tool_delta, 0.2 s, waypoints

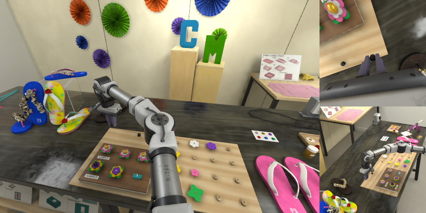R -251 476 595, 1 100 1, -94 0 34, 17. Base. Camera 555, 0 53 85, 100 0 0

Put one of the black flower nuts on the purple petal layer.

R545466490500501462494 B500500500
